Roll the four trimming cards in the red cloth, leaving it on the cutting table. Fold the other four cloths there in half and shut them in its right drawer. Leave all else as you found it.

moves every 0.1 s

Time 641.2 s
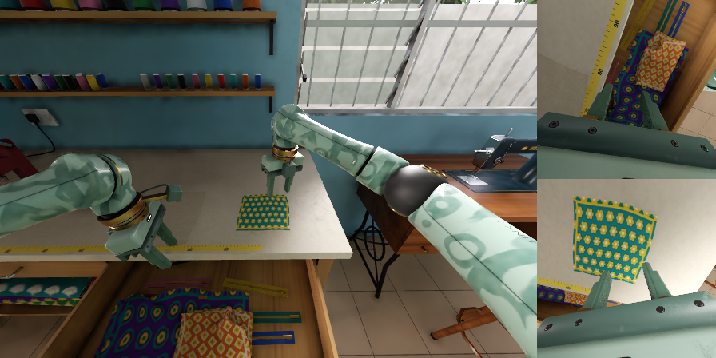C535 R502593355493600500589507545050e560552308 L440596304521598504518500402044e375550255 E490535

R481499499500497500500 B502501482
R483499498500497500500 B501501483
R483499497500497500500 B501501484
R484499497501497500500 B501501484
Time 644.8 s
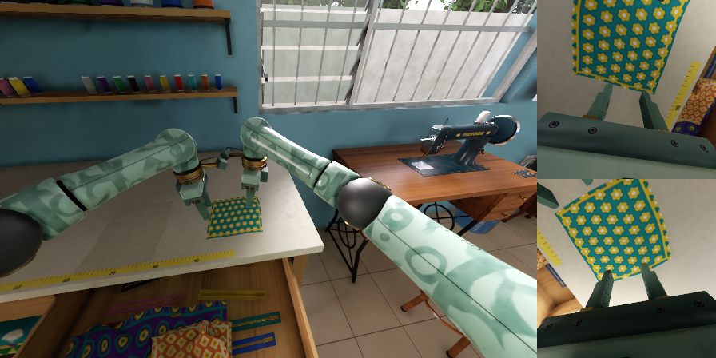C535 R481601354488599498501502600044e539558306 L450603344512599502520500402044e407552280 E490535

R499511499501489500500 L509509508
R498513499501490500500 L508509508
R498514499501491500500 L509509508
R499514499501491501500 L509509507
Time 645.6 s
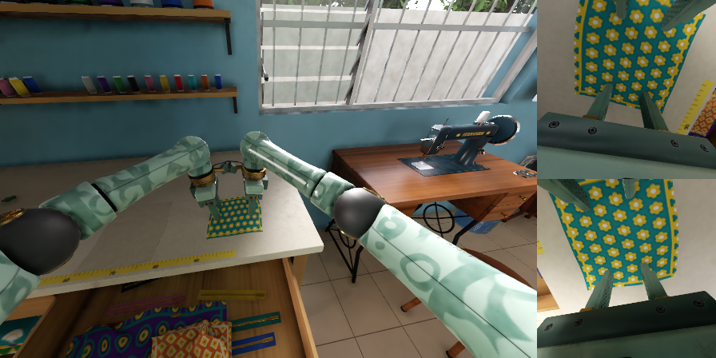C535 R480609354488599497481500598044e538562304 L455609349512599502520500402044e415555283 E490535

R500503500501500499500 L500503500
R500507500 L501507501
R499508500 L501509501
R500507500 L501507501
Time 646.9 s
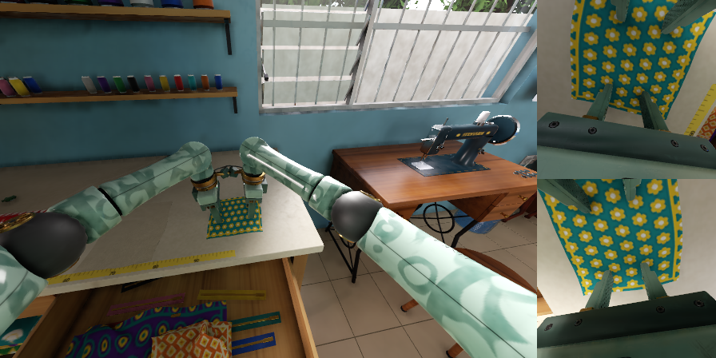C535 R480613354489599498481500598044e537564304 L456613349512599502520500402044e416557283 E490535

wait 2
L500500499
R500501499 L500501499
R500502499 L500502499
R500503499 L501503500
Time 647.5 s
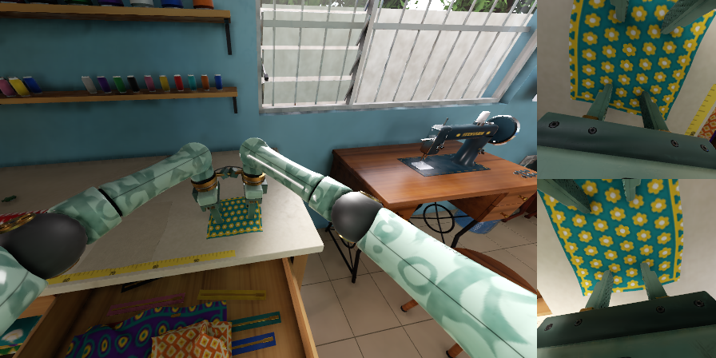C535 R480613354489599498481500598044e537564304 L456614349512599502520500402044e416558283 E490535

R500502499 L501503500
R500502500
R500503500 L500503500
hold
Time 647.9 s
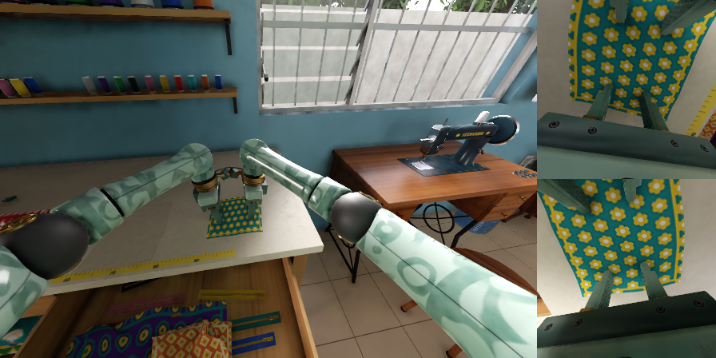C535 R480614354489599498481500598044e537564304 L456614350512599502520500402044e417558283 E490535

R500503500500500500494 L500503500500500500495
hold
L500503500501500500497
hold
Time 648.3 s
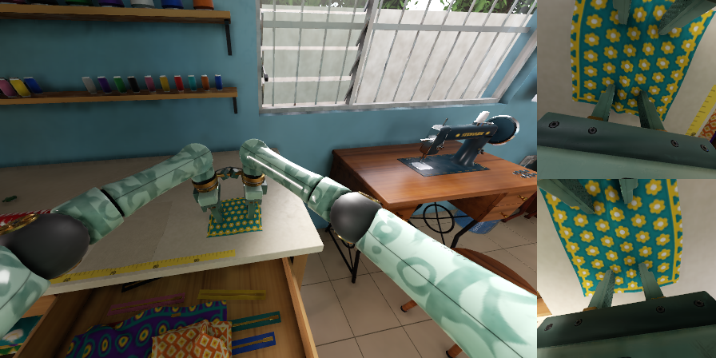C535 R480614354489599498481500598038e536564304 L456614350512599502519500402036e417558283 E490535

R500503500500500500495 L500502500500500500497
hold
R500503500501500500497 L500503501500500500497
hold
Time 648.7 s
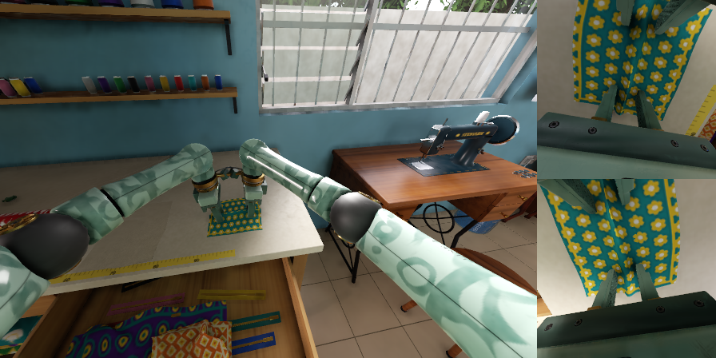C535 R480614354489599498481500598031e537564304 L456614349512599502519500402031e417558283 E490535

R500503501500500500497 L499503500501499500497
L499502500
R500503500500500500497 L499503500500500500500
R500502500
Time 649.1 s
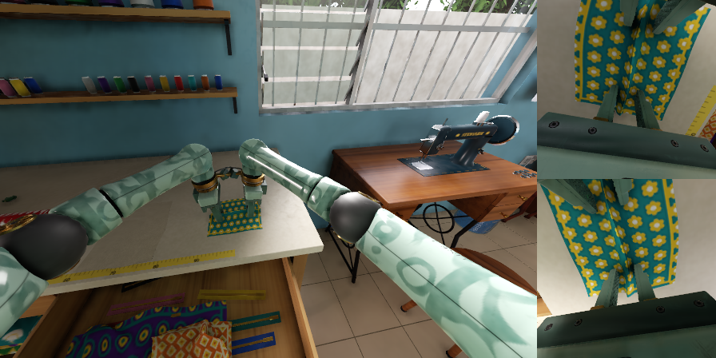C535 R479614354489599498480500598025e536564304 L456614349512599503520500402028e416558283 E490535

hold
R500503500
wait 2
R500503500500500500503
hold
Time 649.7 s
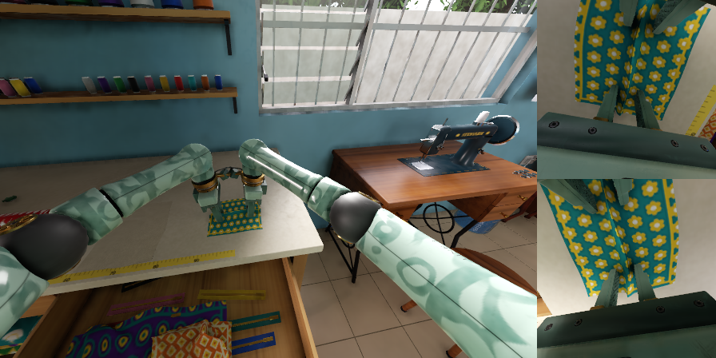C535 R479614354489599498480500598026e536564304 L456614349512599502519500402028e417558283 E490535

hold
hold
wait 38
R500503500500500500494 L500503500500500500495
hold
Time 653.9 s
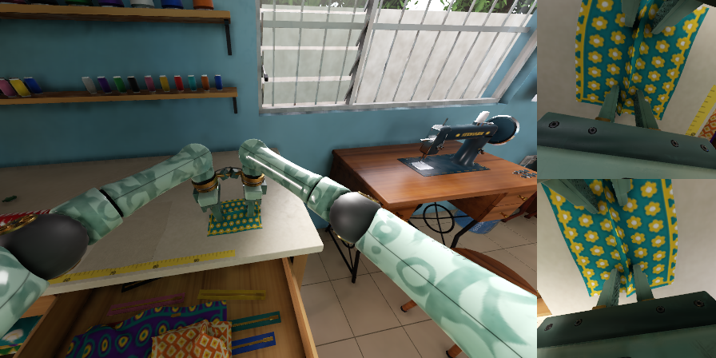C535 R479614354489599498480500598022e536564304 L456614349512599502519500402023e417558283 E490535

hold
L499504501500500500497
hold
L499503500
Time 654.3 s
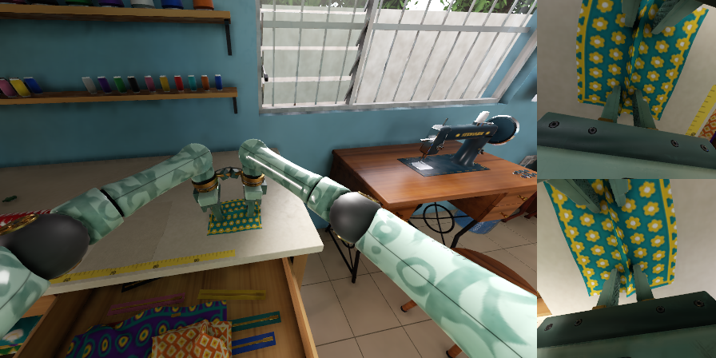C535 R479614354489599498480500598022e536564304 L456614349512599502519500402020e417558283 E490535

R500503501500500501495 L499503500500500501497
hold
R500503500500500500497 L500503500501499500497
hold
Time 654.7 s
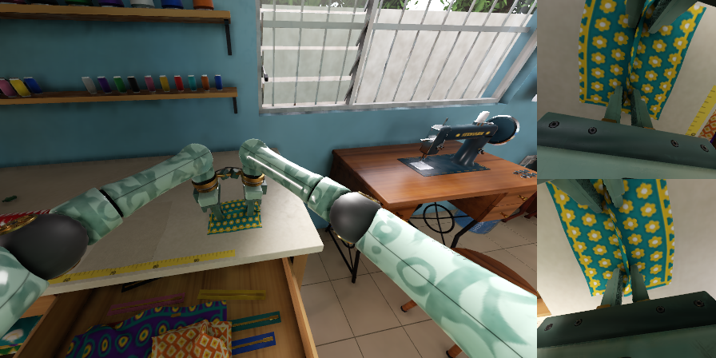C535 R479614354489599498480500598014e536564304 L456614349512599503520501402014e417558283 E490535

R500503500500500500497 L500503501500500500497
hold
L500503500500500500497
R500504500 L499503500
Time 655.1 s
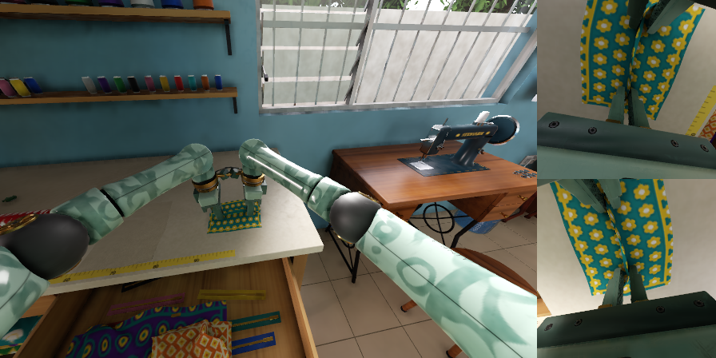C535 R479614354488599498480500598011e536564304 L456614349512599503520500402008e417558283 E490535

L499503500500500500503
R500503500
hold
hold
hold
hold
hold
hold
hold
L500504500
hold
L499503500
R500504500
hold
R500503500
hold
hold
hold
hold
hold
hold
hold
L500504500
hold
R500504500 L499503500
hold
R500503500
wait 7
R500504500 L500504500
hold
R500503500 L499503500
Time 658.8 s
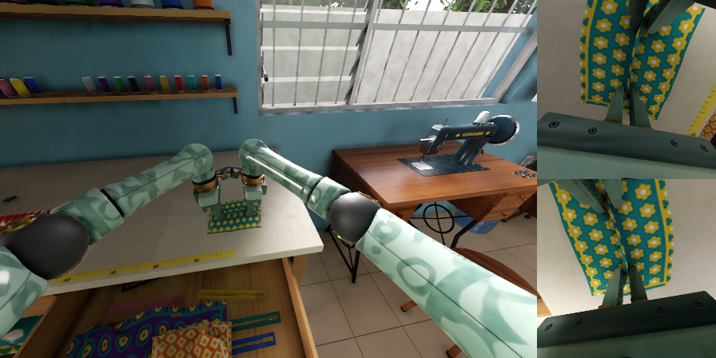C535 R479614354489599498480500598011e536564304 L456614349512599503519500402011e417558283 E490535

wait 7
R500504500 L500504500
hold
R500503500500500500497 L499503500500500500497
R500503500500500500497
hold
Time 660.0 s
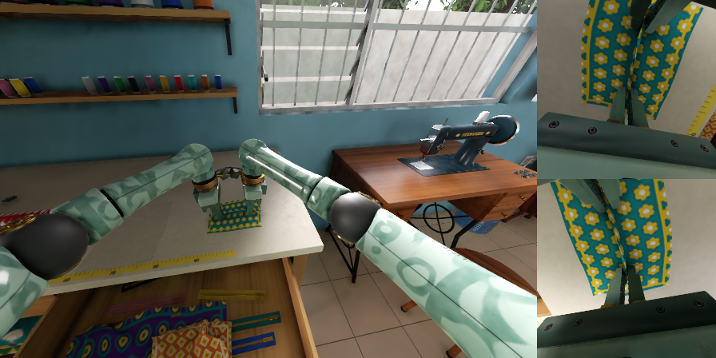C535 R479614354489599498480500598007e536564304 L456614349512599503519500402006e417558283 E490535

R500503500500500500497
hold
R500504500500500500506
R500504500500500500495 L500504500500500500495
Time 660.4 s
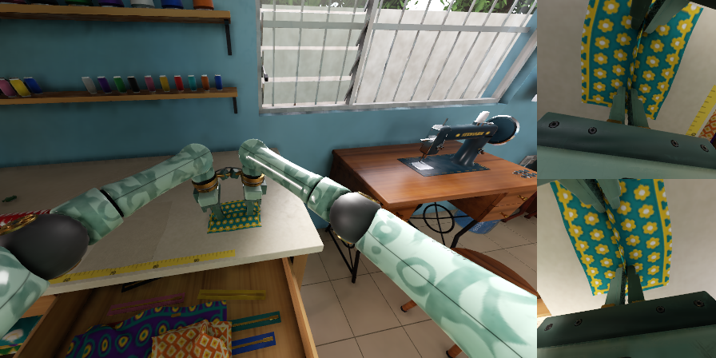C535 R479614354489599498480500598006e536564304 L456614349512599503519500402002e417558283 E490535

R500503500
L500503500
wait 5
R500504500
hold
hold
R500498500 L500498500
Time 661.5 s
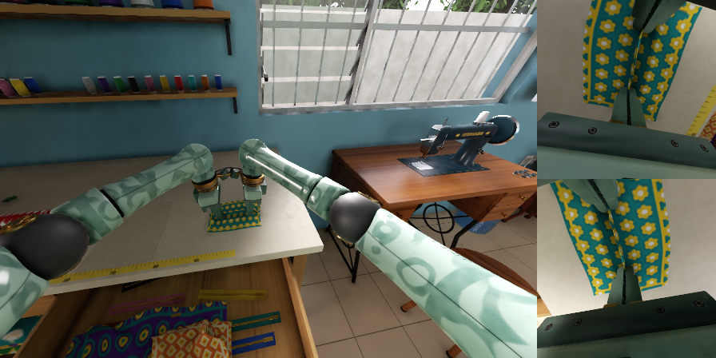C535 R479614354489599498480500598002e536564304 L456614350512599503519500402002e417558283 E490535

R500493500 L500492500
R501488500 L500487500500499500500
R500485498500500501500 L500486498
R500485499 L501487498
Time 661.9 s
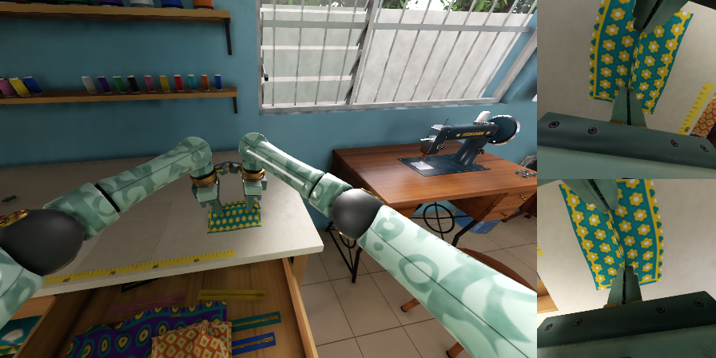C535 R479609354488599498480500598002e537563304 L456609349512599503520500402002e416556283 E490535

R501487499 L501486499499500500500
R501486498 L501485499
R501484498 L502484498
R502483498 L502484497
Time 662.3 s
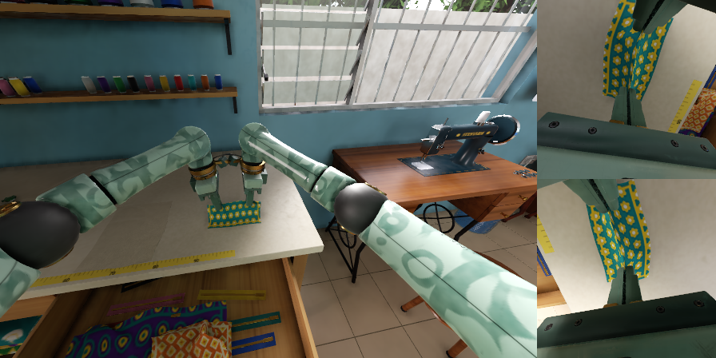C535 R480603353488599498480500598002e538560305 L457602349512599502520500402002e416552284 E490535

R503483497 L502484497
R503484495 L503484495
R504485493499500500500 L504485493
R507488488 L506489488
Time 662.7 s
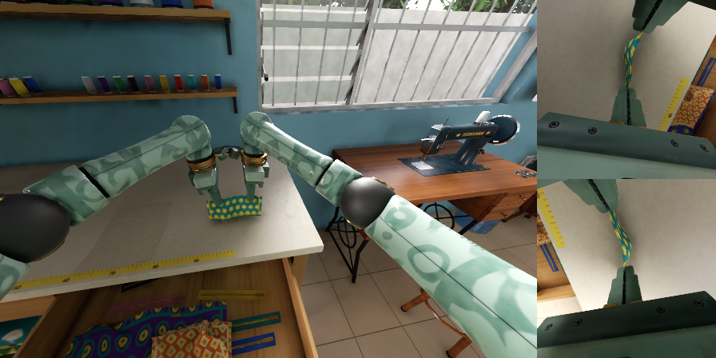C535 R481596351488599498480500598002e540558306 L458596346512599502520500402002e415549283 E490535

R510492483 L510492482
R512496478 L513494478
R514496476 L514495476
R514496475 L514496475
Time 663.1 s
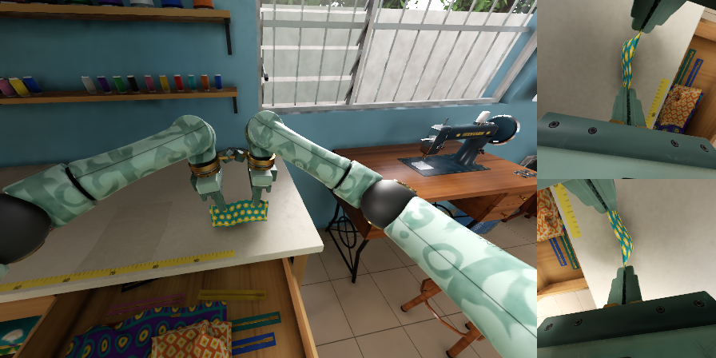C535 R486594343488599498480500598002e551559307 L463594338512599503520500402002e410547282 E490535

R514497475 L513497476
R514497475 L514497476
R513497477 L513497477
R508498485 L508497485
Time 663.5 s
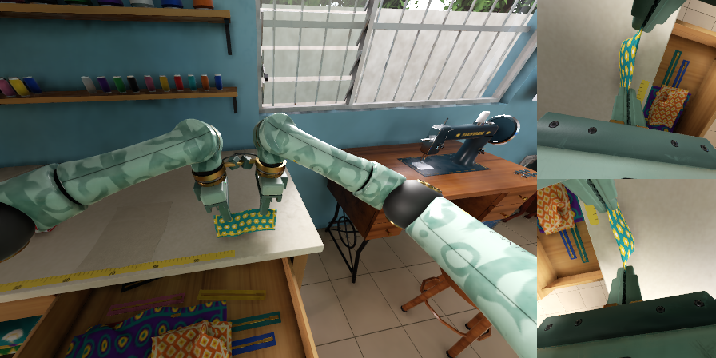C535 R492592332488599498480500598002e562560307 L469592327512599502520500402002e407546281 E490535

hold
hold
hold
hold
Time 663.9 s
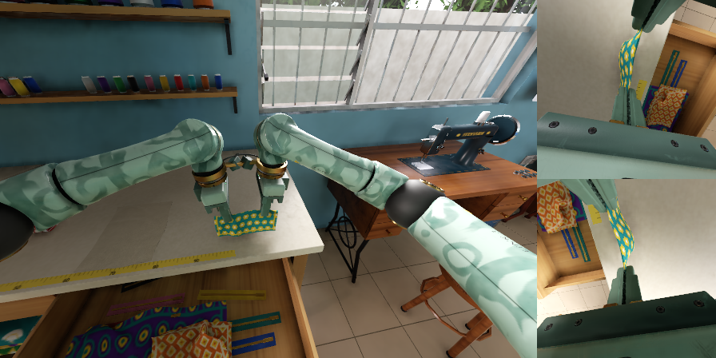C535 R493592332488599497480501598002e563559307 L469592327512599502520499402002e407546280 E490535

hold
R500500499
hold
hold
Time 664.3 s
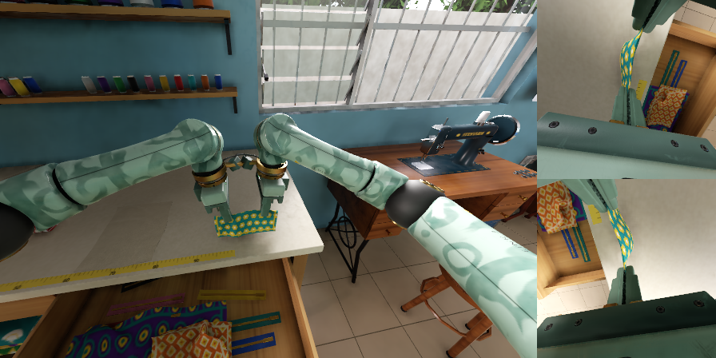C535 R493592332488599497480501598002e563559307 L469592327512599502520500402002e407546281 E490535

hold
hold
hold
hold
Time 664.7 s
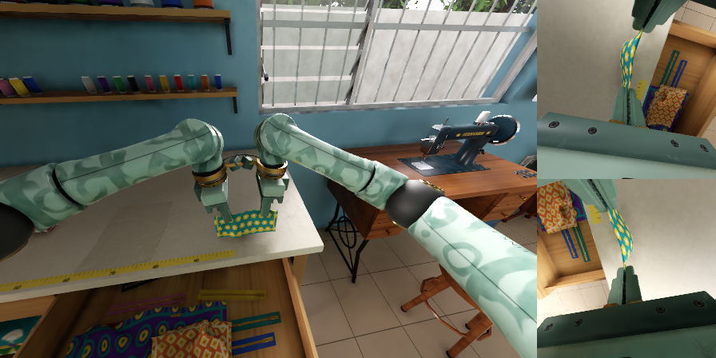C535 R493592332488599497480501598002e563559307 L469592327512599502520500402002e407546281 E490535

hold
hold
hold
hold
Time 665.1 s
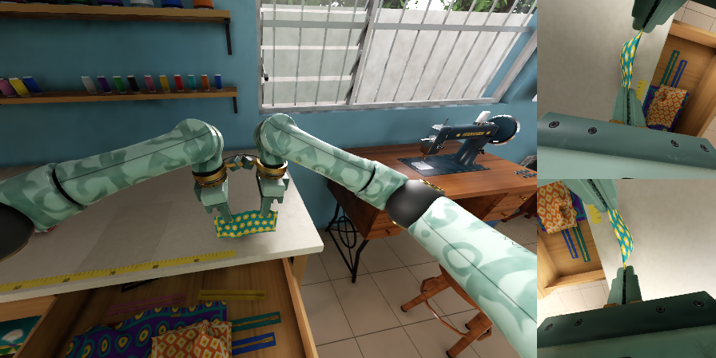C535 R493592332488599497480501598002e563559307 L469592327512599502520500402002e407546281 E490535

hold
hold
R506500486 L506501486
R512501472501500500500 L512502472
R515502466 L515501466
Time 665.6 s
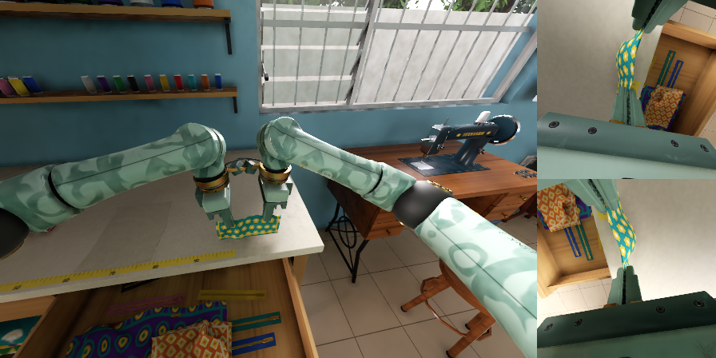C535 R495593326488599498480499598002e568560306 L472593321512599503520500402002e405546280 E490535

R514502466 L514502466
R513504469e518504495 L513504469
R512507472 L512507472
R509514478 L509514478
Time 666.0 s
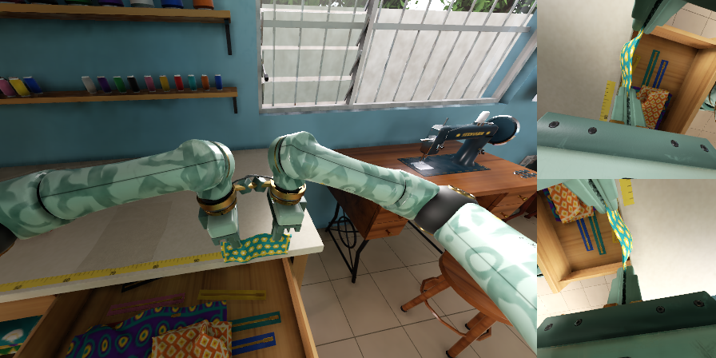C535 R501595313488599498480499598002e576561304 L478595308512599503520500402002e404545279 E490535

R506521484 L506521485500501500500
R503526490 L503526491
R502529493 L502529492
R502529494 L501529494
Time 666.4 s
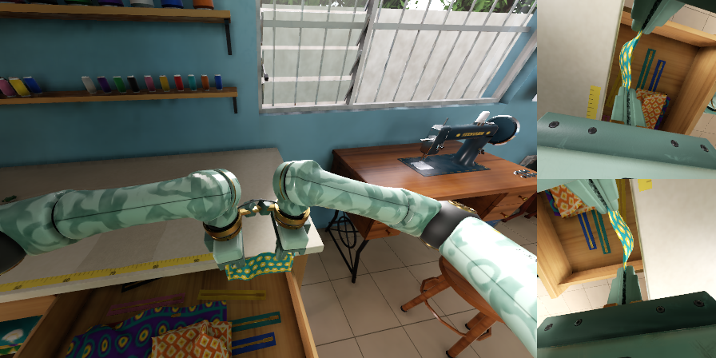C535 R502604308488599498480500598002e579569301 L480604304512599502519500402002e404552279 E490535

R501530494e502526490 L501530494
R501529494e501526489 L501529494
R501528495e501523489 L501527494
R501524495 L501524494
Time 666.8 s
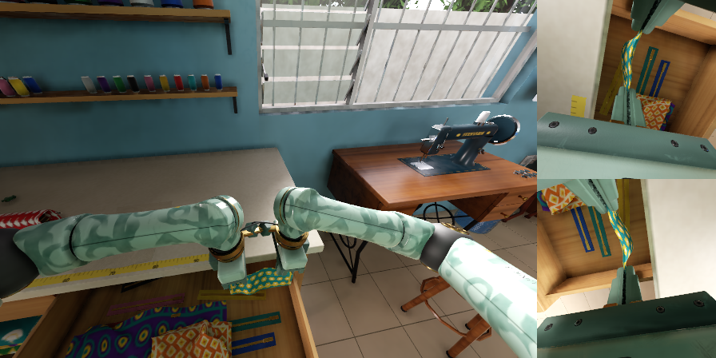C535 R503617306488599497480500598002e580580297 L480617301512599502519500402002e404561278 E490535

R501520495 L501521495
R501518495 L501518496
R501517496 L501516496
R501516495 L501516495
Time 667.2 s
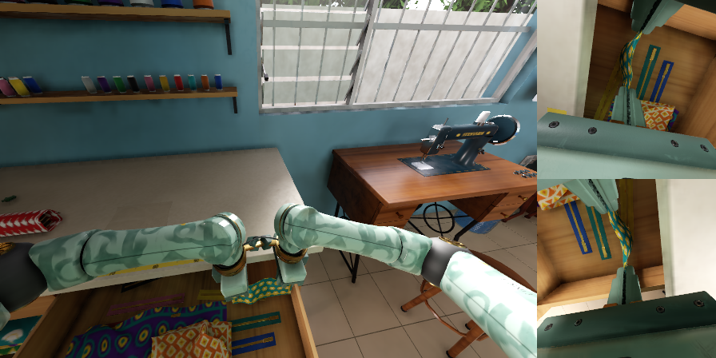C535 R503627304488599498480500598002e580585293 L481627299512599502519500402002e405567276 E490535

R501514494 L501514494
R502511493 L501511493
R502508492 L502508492
R502506491 L502506490
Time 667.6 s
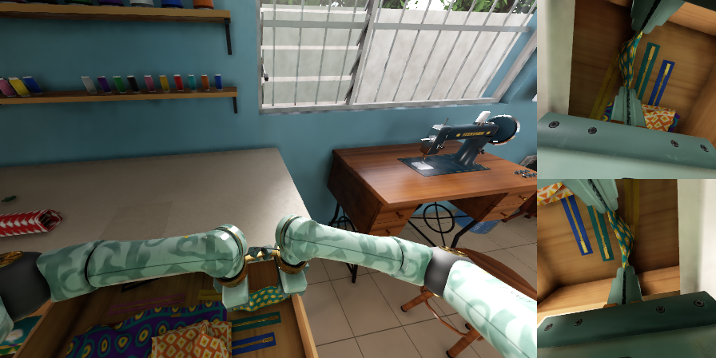C535 R504632301488599498480500598002e581589291 L481632297512599502519500402002e405570275 E490535

R502505490 L502505490
R502505490 L502504490
R502505490 L502504490
R502504489 L502504490
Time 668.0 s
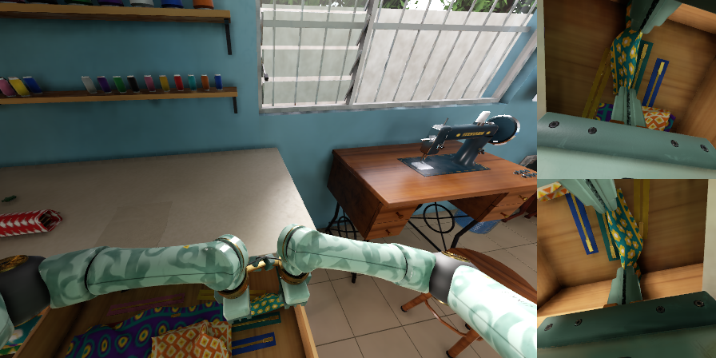C535 R505635297488599498480500598002e583590289 L482635292512599503519500402002e405572275 E490535

R502504489e501506494 L502504489
R502504490 L502504489
R502503489 L502503490
R502503489 L502503489
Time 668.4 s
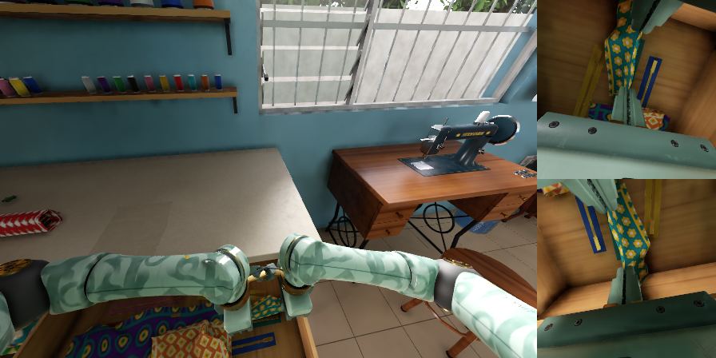C535 R506637293488599498480500598002e584593287 L483636288512599503519500402002e405574274 E490535

R502503489 L502503489
R502503489 L502503490
R502503490 L502503489
R502504490 L502504489
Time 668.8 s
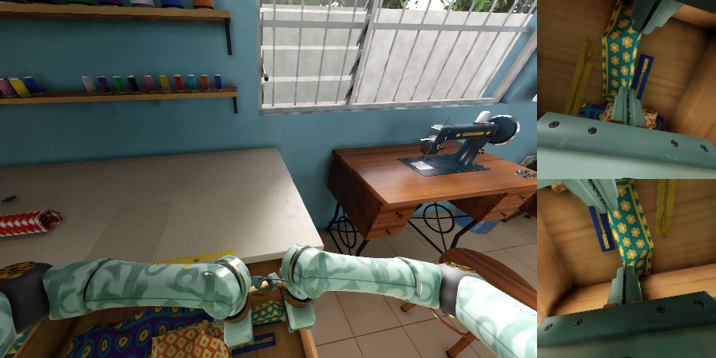C535 R507638288488599498480500598002e585594285 L484638283512599503519500402002e406575274 E490535

R502505490 L502505490
R502505490 L502505491
R501505491 L502505491
R501505491 L502505490
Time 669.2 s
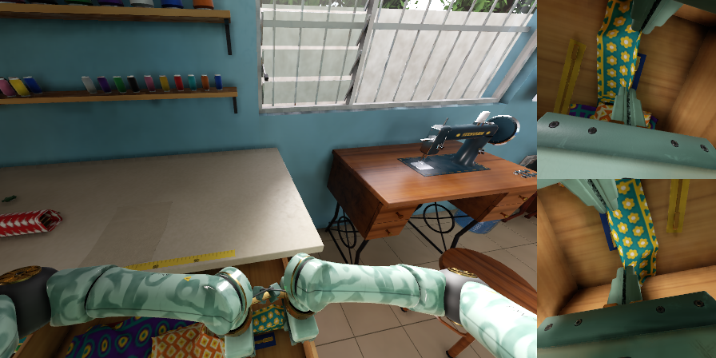C535 R508640284488599498480500598002e586595283 L484640280512599503519500402002e406577273 E490535

R502505490 L502505490
R502505490 L501505490
R502505490 L501504491
R502504491 L502504491
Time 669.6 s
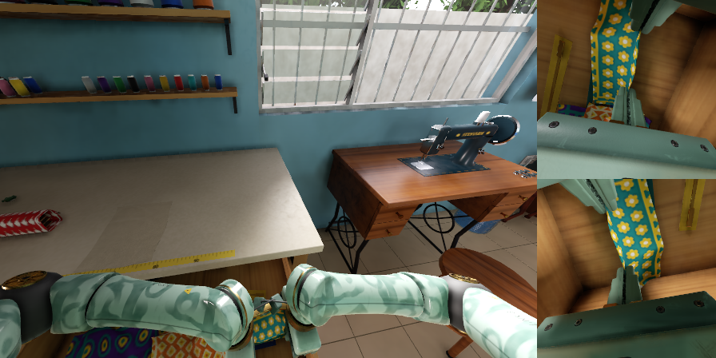C535 R508643280488599498480500598002e587597281 L485642275512599503519500402002e407579272 E490535

R502503491 L502503491
R501502495 L501502494
hold
hold
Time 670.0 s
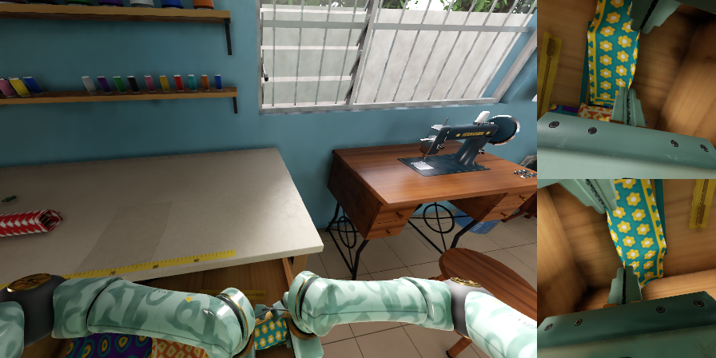C535 R509644277488599498480500598002e587598280 L486644273512599503519500402002e407580272 E490535

hold
R500498499500500500510 L500498500500500499510
R500497499500500500524 L500497500500500500524
R500497498 L500497498
